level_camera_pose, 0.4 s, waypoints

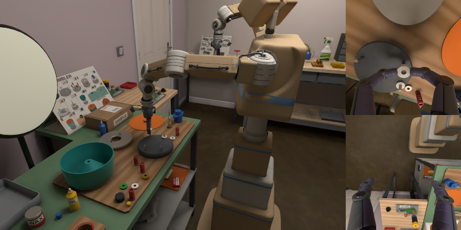R 281 339 1449, 0 100 0, -39 0 -92, 126, tips 0 -74 146, 0 74 147. L -127 568 960, 0 100 0, -6 0 100, 22, tips 0 20 129, 0 -18 130. Base. Camera 1495, -1 45 90, 100 1 0
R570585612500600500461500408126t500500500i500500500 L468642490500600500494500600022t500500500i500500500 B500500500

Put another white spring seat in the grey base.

L468645490500600500494500600007t500496498i500507497
